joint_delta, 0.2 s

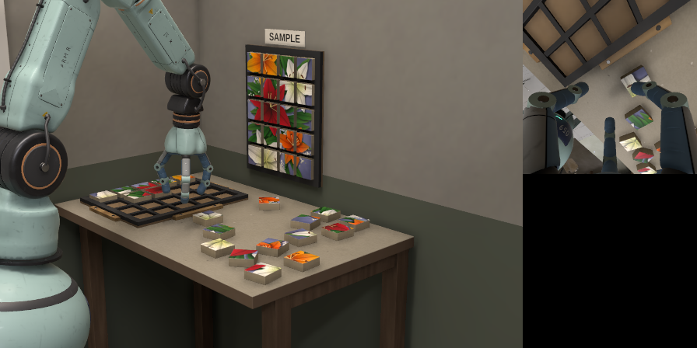R joints -9 10 120 3 41 70, 364 79 80, -3 6 -100, 44 -90 -7, 70, tips 0 -43 146, 37 22 147, -37 21 147. Torso joints 208. Base. Camera -568 -1232 542, 64 72 -26, 75 -67 -1

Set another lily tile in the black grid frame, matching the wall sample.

R581470551493480515500t500500500i500500500m500500500 B500500500
